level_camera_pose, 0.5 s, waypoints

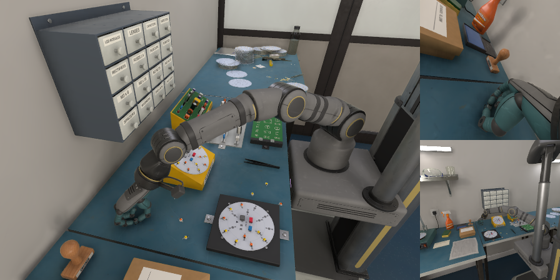R -175 487 340, 0 100 0, -89 0 -45, 4, tips 15 26 90, 15 49 92, 5 36 62. Base. Camera 488, 1 58 82, 100 -1 0
R456622335500600500411500455004t500500500i500500500m500500500 B500500500

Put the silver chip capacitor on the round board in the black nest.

R456622335500600500411500455001t500502499i501497499m500500498
